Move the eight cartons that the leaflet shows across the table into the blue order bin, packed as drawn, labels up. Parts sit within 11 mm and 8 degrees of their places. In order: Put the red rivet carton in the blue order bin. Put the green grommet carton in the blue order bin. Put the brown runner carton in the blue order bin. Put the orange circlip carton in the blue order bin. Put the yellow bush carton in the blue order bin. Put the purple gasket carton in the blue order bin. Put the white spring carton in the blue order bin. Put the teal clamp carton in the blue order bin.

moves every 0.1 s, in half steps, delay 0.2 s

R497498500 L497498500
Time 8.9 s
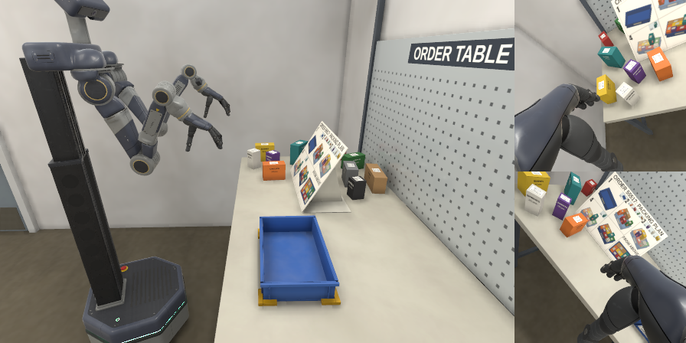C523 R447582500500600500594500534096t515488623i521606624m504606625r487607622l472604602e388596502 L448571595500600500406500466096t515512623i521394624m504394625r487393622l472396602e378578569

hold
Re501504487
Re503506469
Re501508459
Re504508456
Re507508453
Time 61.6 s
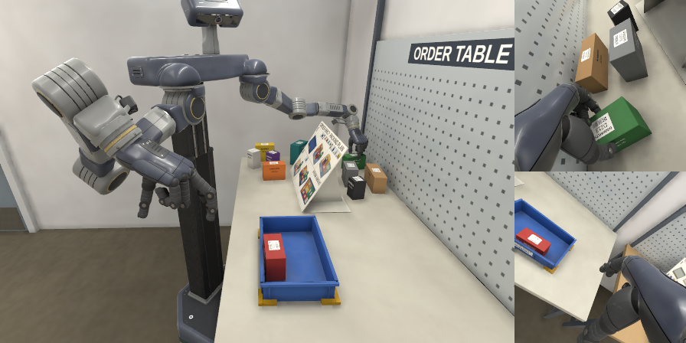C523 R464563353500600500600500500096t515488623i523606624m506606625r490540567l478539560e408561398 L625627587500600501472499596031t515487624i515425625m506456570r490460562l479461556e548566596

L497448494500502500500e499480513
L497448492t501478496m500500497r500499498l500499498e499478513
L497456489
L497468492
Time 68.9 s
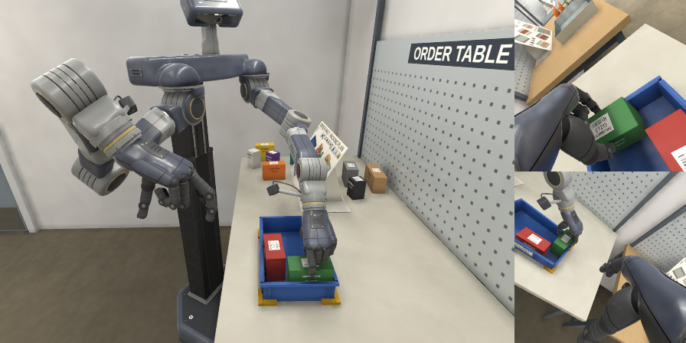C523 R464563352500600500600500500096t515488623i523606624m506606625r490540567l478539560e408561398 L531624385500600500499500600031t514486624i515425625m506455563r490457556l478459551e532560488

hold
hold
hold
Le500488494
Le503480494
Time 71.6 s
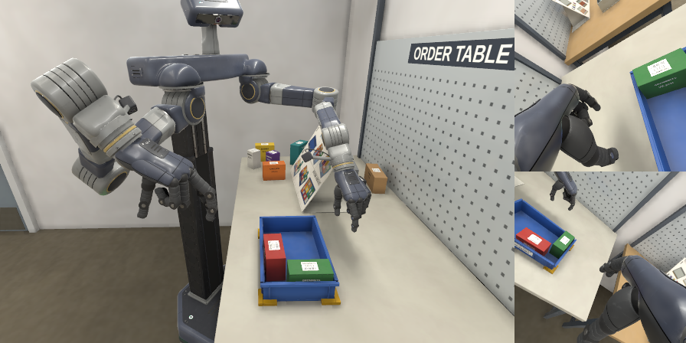C523 R464563352500600500600500500096t515488623i523606624m506606625r490540567l478539560e408561398 L562609416500600500469500595045t515495624i515413625m506457574r490459565l478461559e563544516

L584494597501470501500e522492578
L581494600501470501500e516494578
L577494601500470500500e512490582
L572494604501470499500e508488578
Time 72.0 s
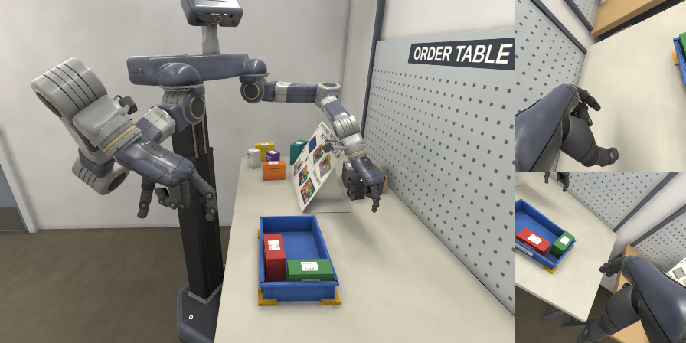C523 R464563352500600500600500500096t515488623i523606624m506606625r490540567l478539560e408561398 L582607436500600500448500586045t515495624i515413625m506457574r490460566l478461560e570541535

L569492607503470500500e502490575
L567492608501470501500e496492578
L565494611500470500500e492490576
L559496614500470500500e487492579
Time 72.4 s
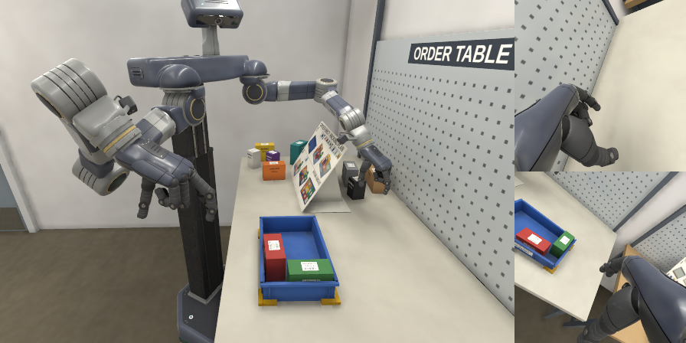C523 R464563352500600500600500500096t515488623i523606624m506606625r490540567l478539560e408561398 L598606459500600500430500571045t515495624i515413625m506457574r490460566l478461560e572539554

L558492615500470500500e482490575
L553492617500470500500e479490572
L549494618500472500500e474494570
L546496618500472500500e472496565
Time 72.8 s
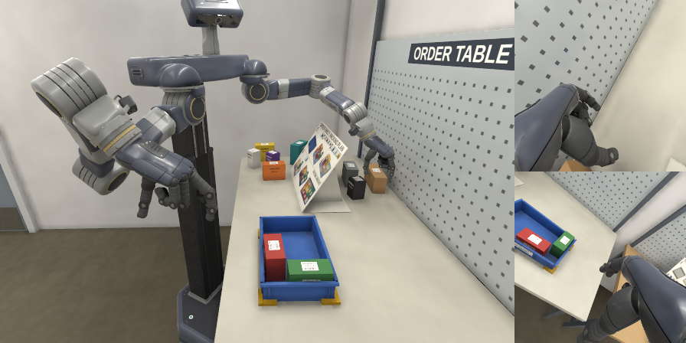C523 R464563353500600500600500500096t515488623i523606624m506606625r490540567l478539560e408561398 L611605485500600500415500553045t515495624i515413625m506457574r490460566l478461560e569537572

L545496620501472501500e469494560
L545502620501474501500e469498554
L545510617501476499500e471500547
L542522609501478499500
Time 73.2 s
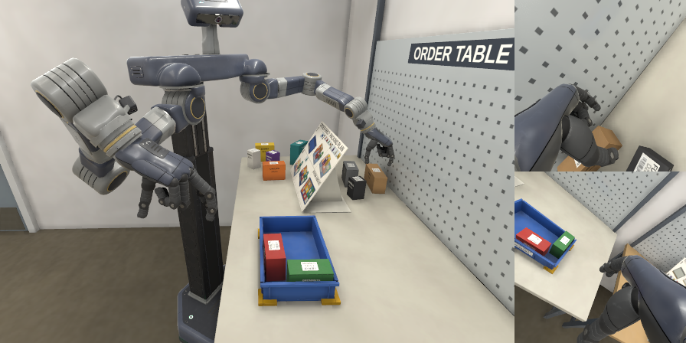C523 R464563353500600500600500500096t515488623i523606624m506606625r490540567l478539560e408561398 L622604511499600500406500533045t515495624i515413625m506457574r490460566l478461560e562536587

L536536594500480500500
L525550569500482500500
L515554545500486500500e496526504
L509546523
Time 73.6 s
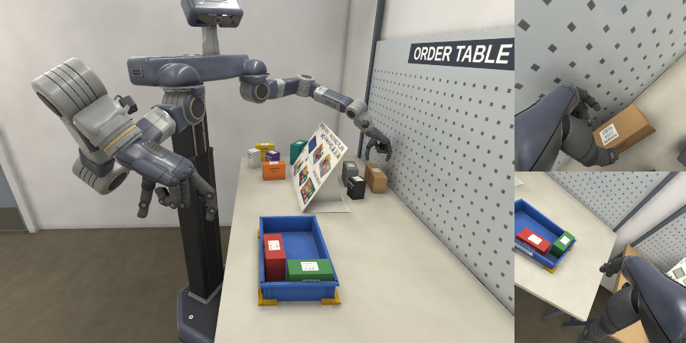C523 R464563353500600500600500500096t515488623i523606624m506606625r490540567l478539560e408561398 L631611533500600500402500517045t515495624i515413625m506457574r490460566l478461560e556538597

L503532508
L499516501
hold
hold
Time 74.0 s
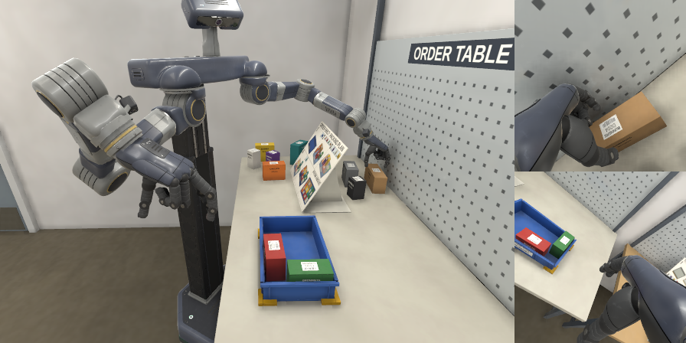C523 R464563353500600500600500500096t515488623i523606624m506606625r490540567l478539560e408562398 L633620538499600500401499513045t515495624i515413625m506457574r490460566l478461560e555544597

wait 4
L500500500
hold
hold
L499498501
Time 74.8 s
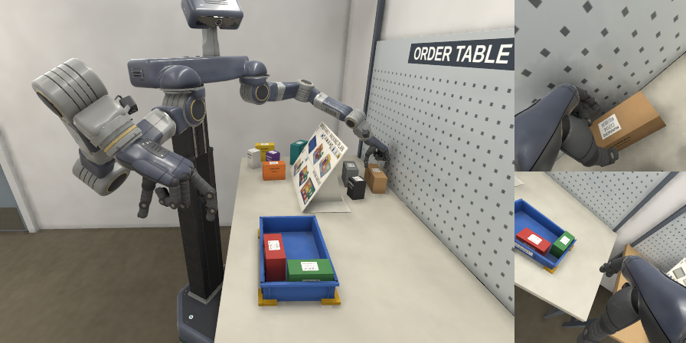C523 R464563353500600500600500500096t515488623i523606624m506606625r490540567l478539560e408562398 L633620537500600500401500513045t515495624i515413625m506457574r490460566l478461560e556544597

hold
L499506501
L499520501501500499500
L499530501
L499530501
L499520501
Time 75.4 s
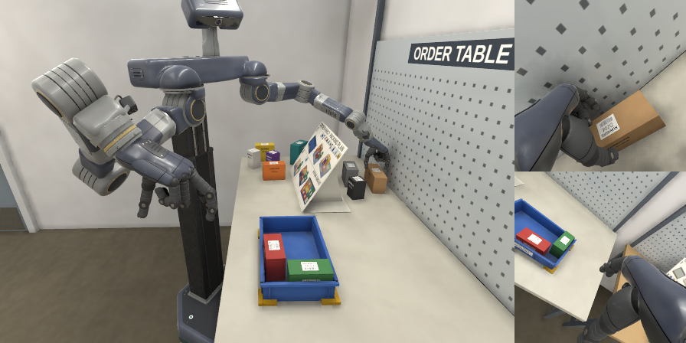C523 R464563353500600500600500500096t515488623i523606624m506606625r490540567l478539560e408562398 L633622537500600500401500513045t515495624i515413625m506457574r490460566l478461560e556546596

hold
hold
hold
L499500501t500492500i500508500
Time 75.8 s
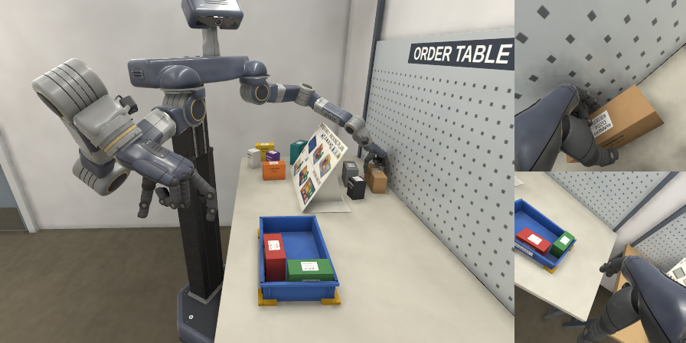C523 R464563353500600500600500500096t515488623i523606624m506606625r490540567l478539560e408562398 L633627537500600501401500513045t515495624i515413625m506457574r490460566l478461560e556549595

L499502501t500488500i500512500
L499502501t500489500i500512500
L499502501t500501500i501502500
Lt500496499i501507499m500500498r500500499l501500499
L496498501t501487498i502515498m500500497r500500497l501500497
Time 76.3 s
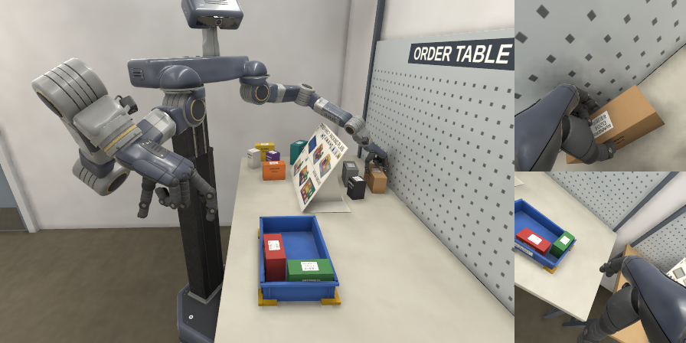C523 R464563353500600500600500500096t515488623i523606624m506606625r490540567l478539560e408562398 L633627537500600501401500513032t515485624i514420626m506457574r490460566l478461560e556549595

Lt501481497i502520496m500500497
L499494501m500500497r500500497l501500497
L499486501t501478496i502524495m500500497r500500497
L497476500i502523496m500500497r500500497l500500498
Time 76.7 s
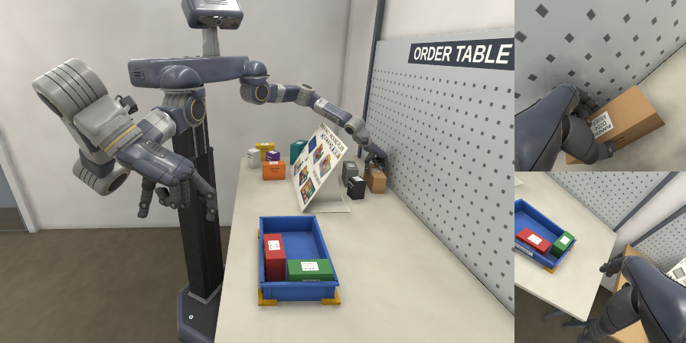C523 R464563353500600500600500500096t515488623i523606624m506606625r490540567l478539560e408562398 L633627537500600501401500513030t515484624i515422625m506457571r490460563l479461557e556549595

L497462497t502478496m500500497r500500497l500500498e501472504
L494450492m500500497r500500497l500500498
L493446487
L493448485m500500497r500499498l500499498
